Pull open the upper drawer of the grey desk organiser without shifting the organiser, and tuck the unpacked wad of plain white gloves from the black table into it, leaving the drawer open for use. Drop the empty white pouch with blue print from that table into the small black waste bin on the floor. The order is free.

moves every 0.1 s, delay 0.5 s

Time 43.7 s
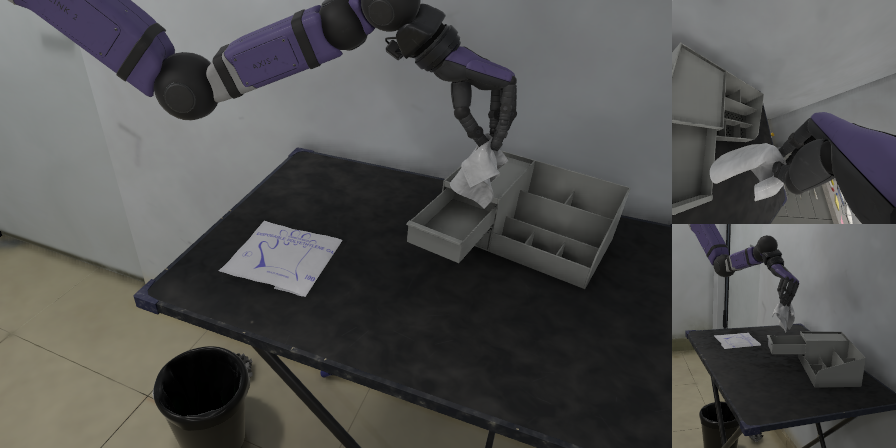C535 R550584421517592464598489519000t516542621i521558622m503551624r487548619l473550606e441573441

hold
hold
hold
hold
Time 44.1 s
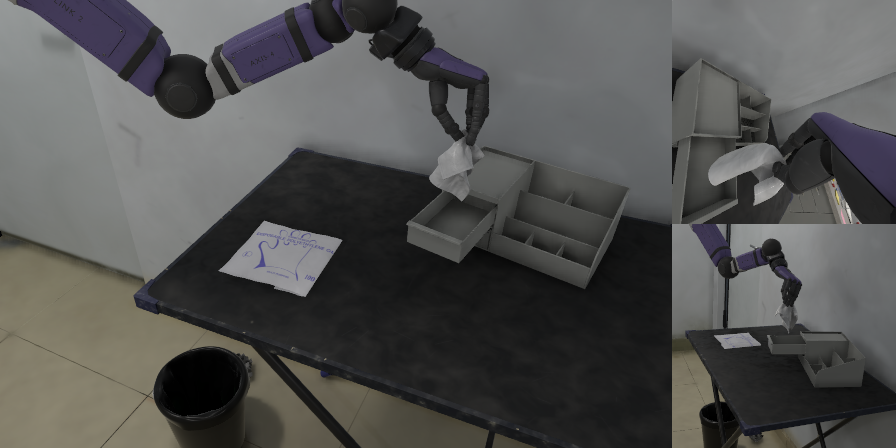C535 R545588430517591463598488516000t516542621i521558622m503551624r487548619l473550606e438575448

hold
hold
hold
R502501499
R508507495
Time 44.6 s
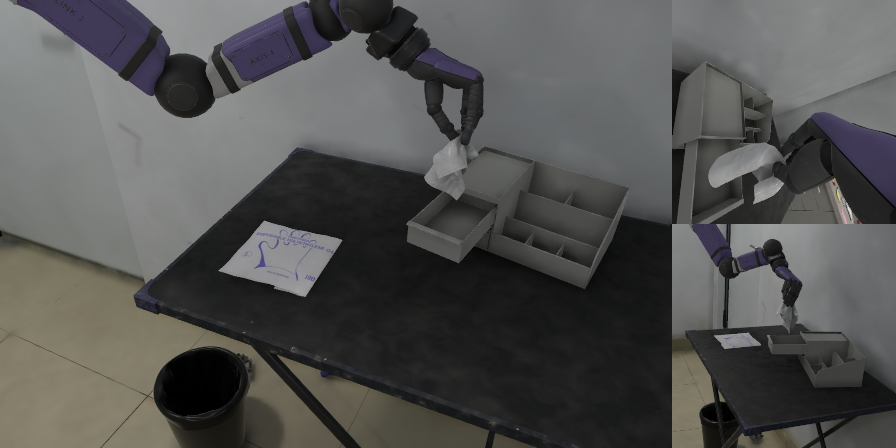C535 R545588431517591463598488515000t516542621i521558622m503551624r487548619l473550606e438575449

R513516490500500502500
R511525491500500504500
R506530495501500506500
R501534500501500507500
R500534500501500506500
R499532501500500504500
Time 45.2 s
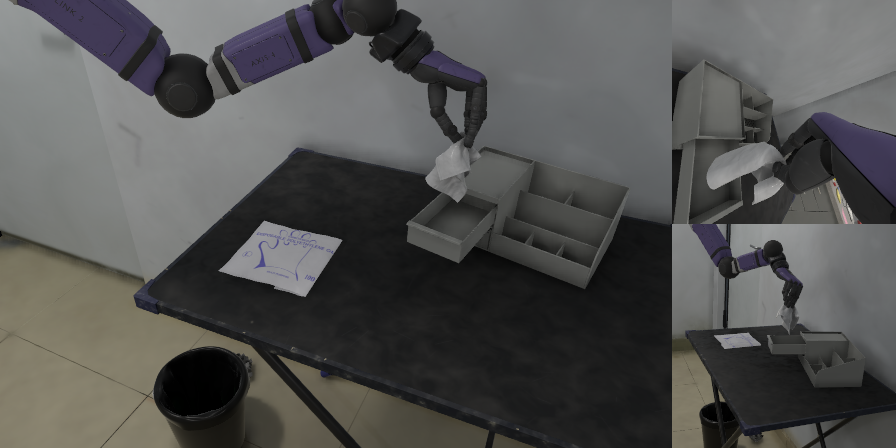C535 R547591429516591463598489515000t516542621i521558622m503551624r487548619l473550606e438575447

R496530502500500503500
R494528503
R495526503
R494524502
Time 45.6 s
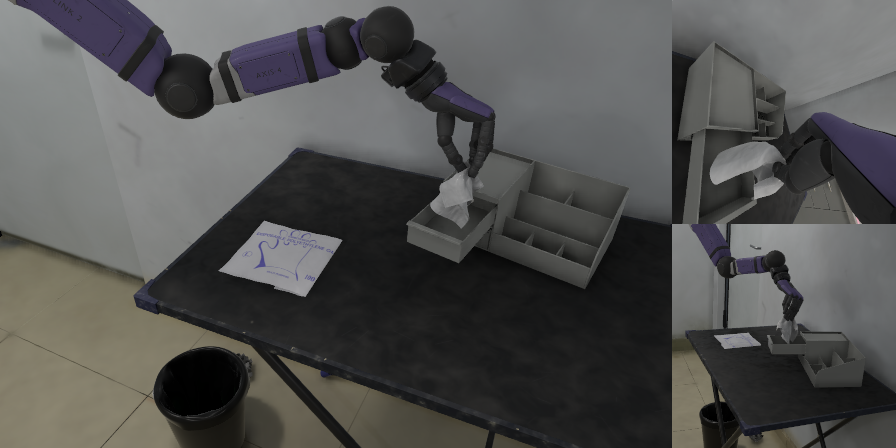C535 R549603428508593463599498515000t516542621i521558622m503551624r487548619l473550606e439574445

R494521503
R495518503
R495518503
R496514503
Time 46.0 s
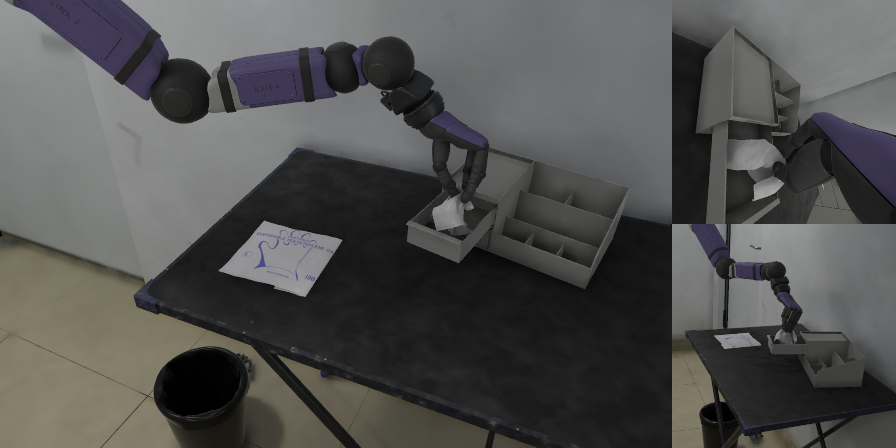C535 R547615429505593463599501515000t516542621i521558622m503551624r487548619l473550606e436577445

R496511502
R498506502
hold
R500501500
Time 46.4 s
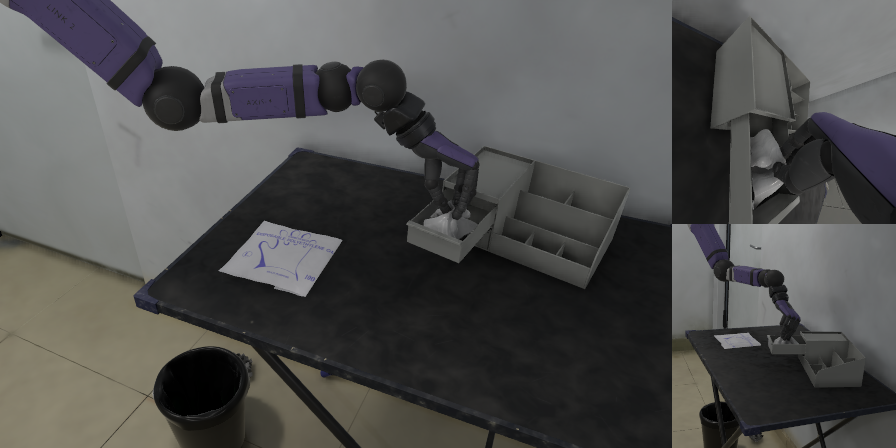C535 R545623430505593463599500515000t516542621i521558622m503551624r487548619l473550606e433579445

hold
hold
Rt501515494m501492496
Rt500506497i499499500m501499498r499506502l498506501
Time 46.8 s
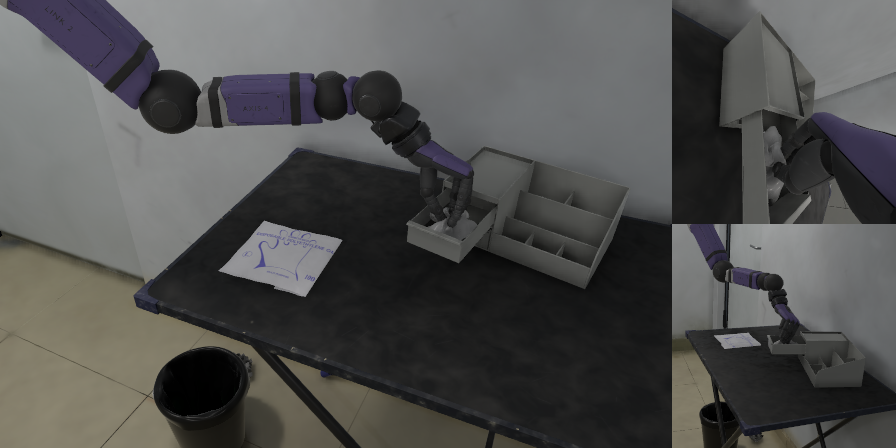C535 R544626430505593463599500515000t516542621i521558622m503551624r487548619l473550606e432580445

Rt499492500i500508501m501510500r500515502l498512502
Rt499483501i500513501m501518499r499521500l499519502
Rt498481501i500513501m500516499r500514499l501514501
Rt499487501i500508500m500510499r501507499
Rt500495500i500503499m500505499r501505499l501506499
Rt500499500i500499499
Rm500501500
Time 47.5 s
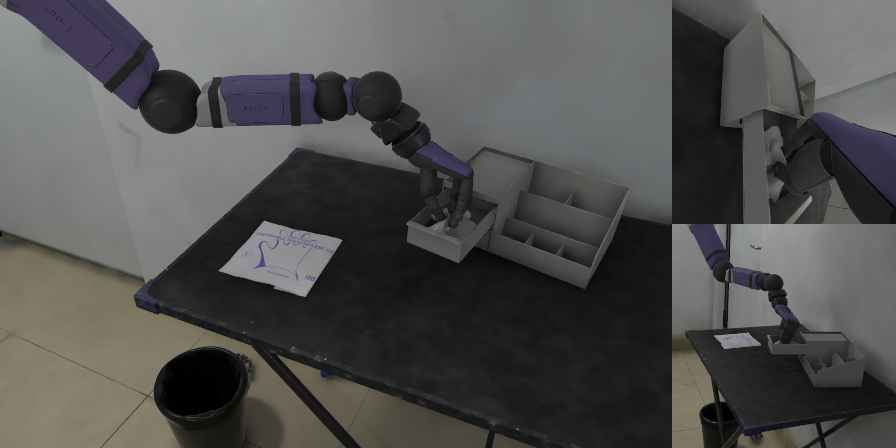C535 R544626430505593463599500515005t516540621i521562623m504557624r487558621l471559608e432580445

hold
hold
hold
R500499500
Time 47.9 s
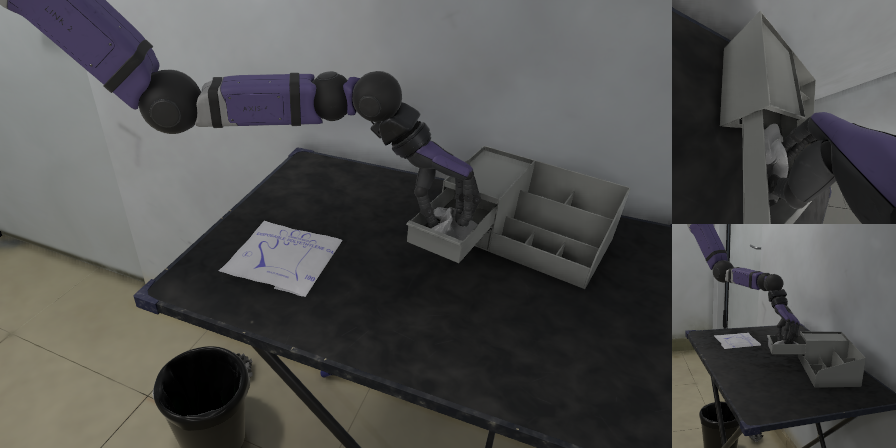C535 R544626430505593463599500515033t515524622i521572623m504571623r488570619l472572608e432580445

R500496500
R500491500
R500485500
R500479500
R500472500
R500467500
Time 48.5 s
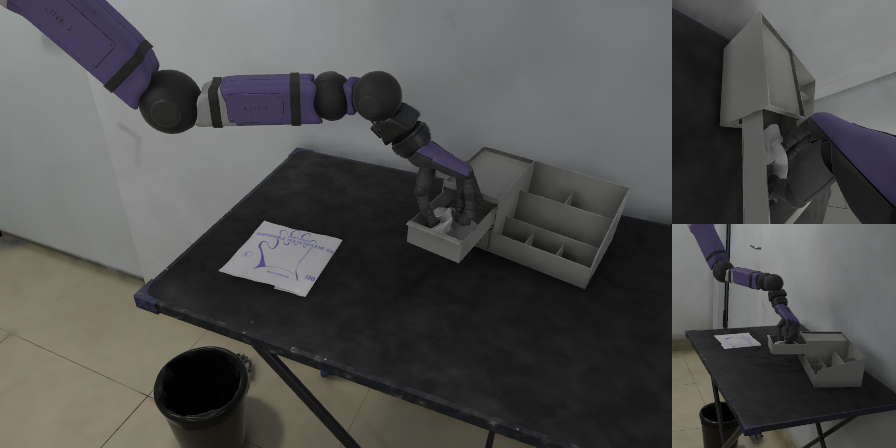C535 R544625430505593463599500515032t515524622i521571623m504571623r488572619l472573608e432580445

R500466500
R500470501
R500482501
hold
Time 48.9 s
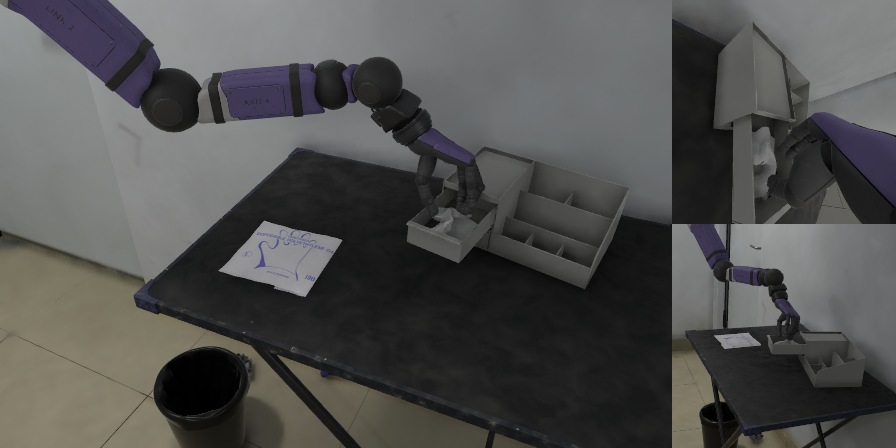C535 R544617430506593463599500515032t515524622i521571623m504571623r488572619l472573608e433579445

hold
hold
R498501500t500499500i500501500m500501500r500501500l500501500
R488503500502501499500t500491500i500509500m500510500r500509500l500508499
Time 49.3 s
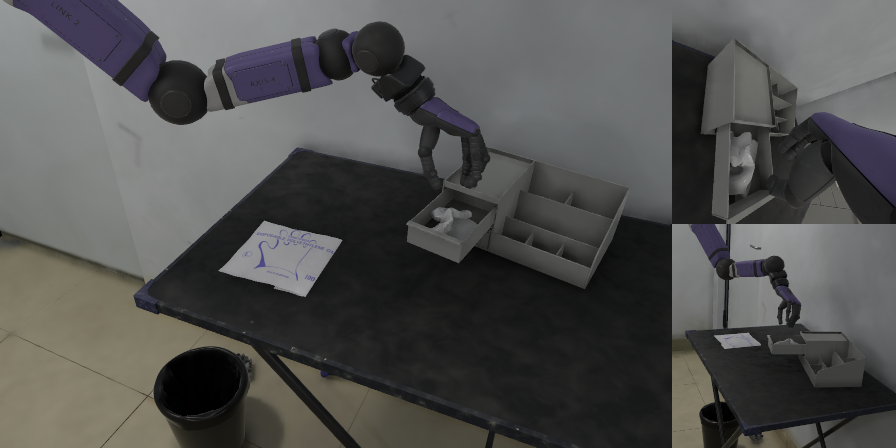C535 R544606431506593463599500515032t515524622i521571623m504571623r488572619l472573608e436577447

R474506500504502497500t500484500i500516500m500515500r500515501l501511498
R461510499506503496500m500514500r500514500
R454512499507504496500r500508500l500508498
R451513500508504496500l499506498
R450513501508504496500
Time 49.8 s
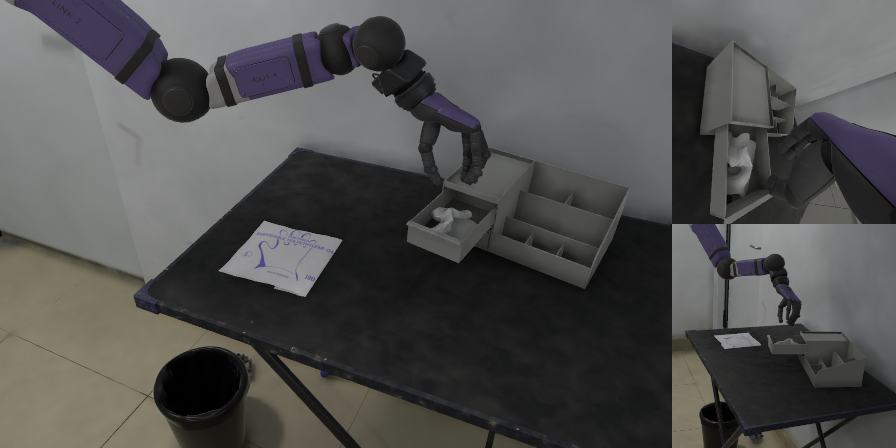C535 R543606430505593463599500515033t515523622i521572623m504572623r488573619l472574608e435578447

R450513500507504496500
R451512500507504496500
R451512500508504496500
R450513500508504496500
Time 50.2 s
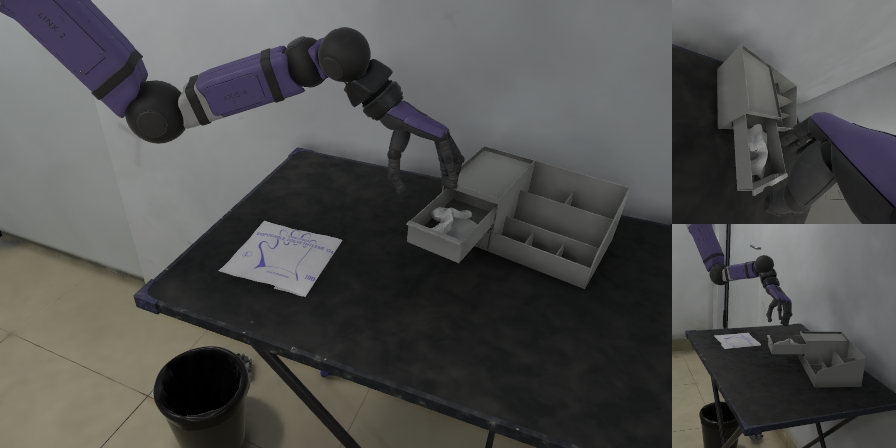C535 R528609430509595471599494510064t515508622i521587623m504587623r487588619l473586605e418589444

R451513500508504496500
R451513500508504496500
R451513500508504496500
R452512501508504496500
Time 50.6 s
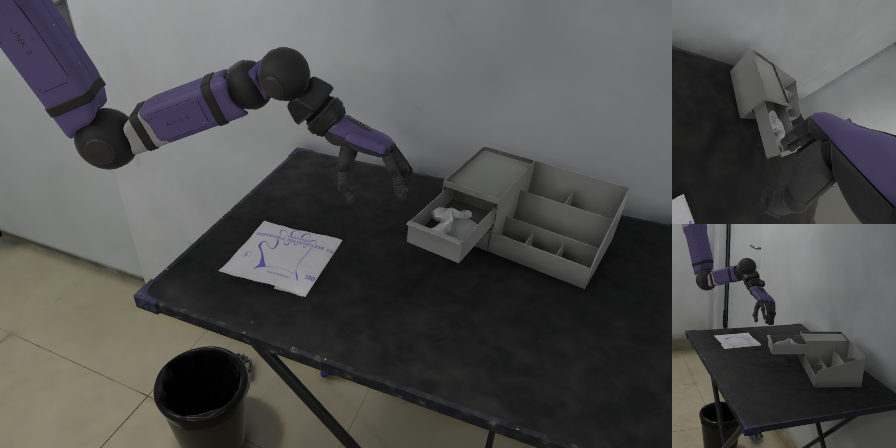C535 R509615431513597480599487504064t515508622i521587623m504588623r487588619l472589604e395598442

R459511501507503496500
R468509501505502497500
R482505501
R493502501501501500500
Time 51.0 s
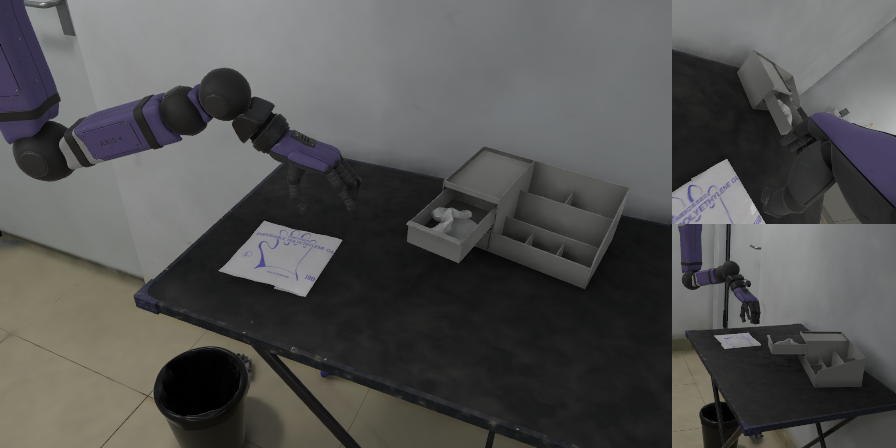C535 R489620430518598490598481497064t515508622i521587623m504588623r487588619l472589604e370600442

hold
hold
hold
R501510501501499506500t500497500i500503500m500503500r500503500l500502499
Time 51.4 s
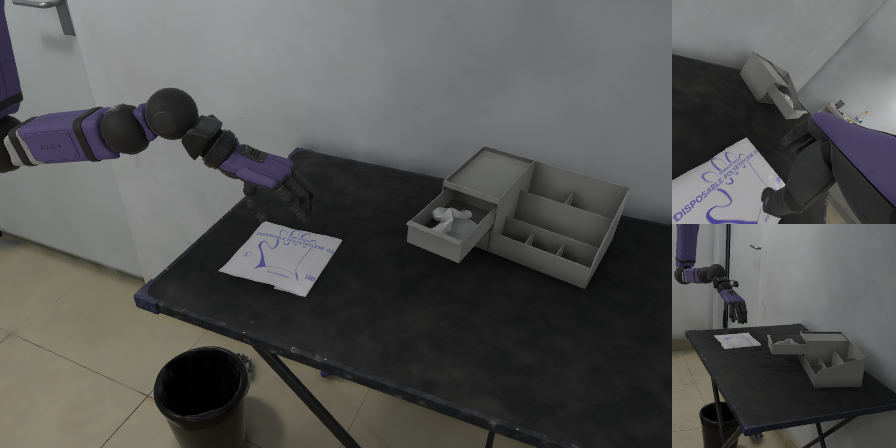C535 R474624431523597497597477491064t515508622i521587623m504588623r487588619l472589604e354597446

R501521501502499512500
R502527501502499515500m500502500
R500527502501500515500
R499525502501500511500
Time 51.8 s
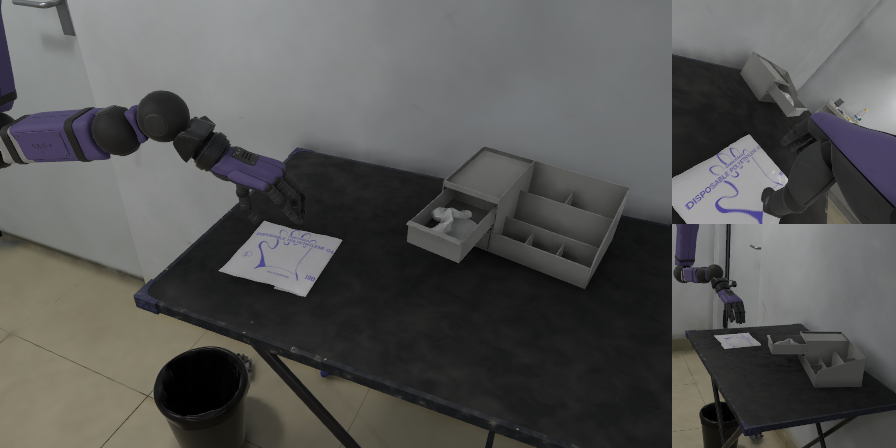C535 R473624431522597498597477491064t515508622i521587623m504588623r487588619l472589604e354597446

R500523501501500507500
R500519500
R500514500
R500508500
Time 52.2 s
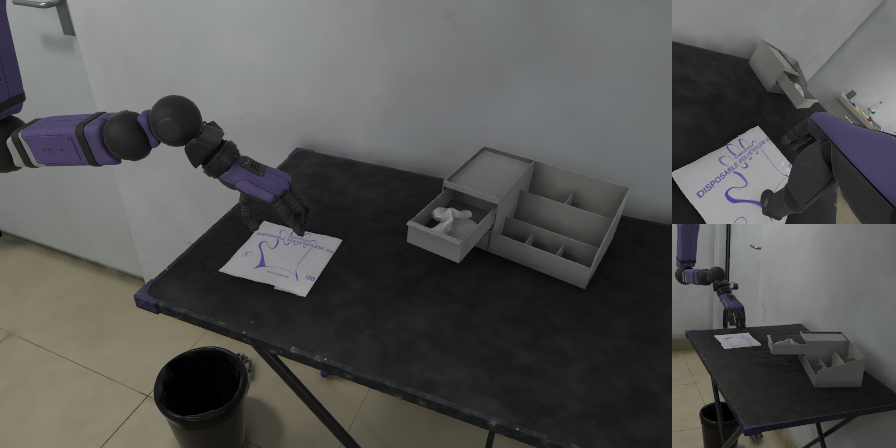C535 R473632431507600500599493491070t515505622i521590623m504590623r487591619l472591604e361599444

hold
hold
hold
hold
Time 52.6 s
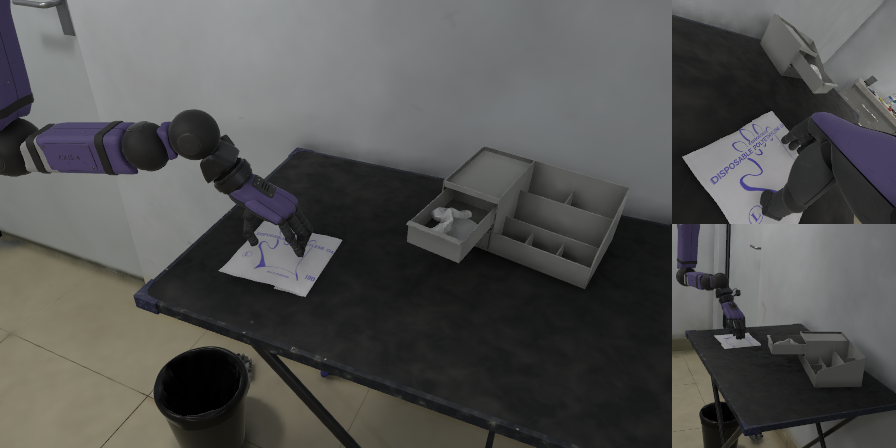C535 R472641432499600501600502491070t515505622i521590623m504590623r487591619l472591604e363599443

R500501500
R500503500
R500505501
R500506501
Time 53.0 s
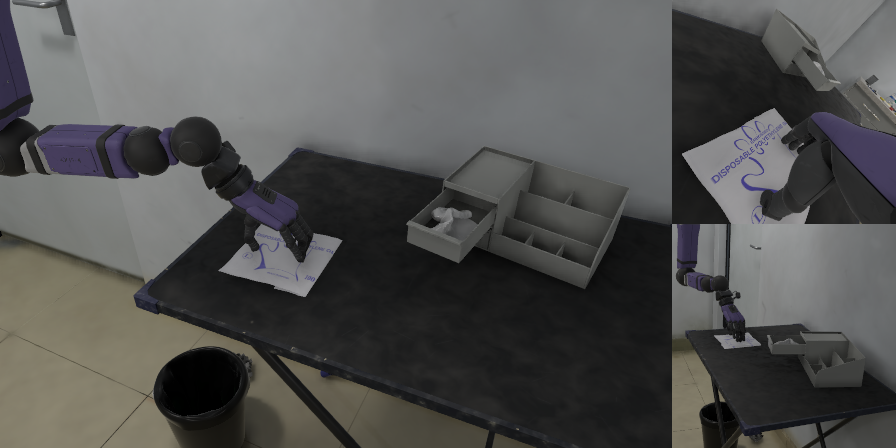C535 R472642432499600501600501491070t515505622i521590623m504590623r487591619l472591604e363599443

R500506500
R500507499
R500500500
Rm500501500
hold
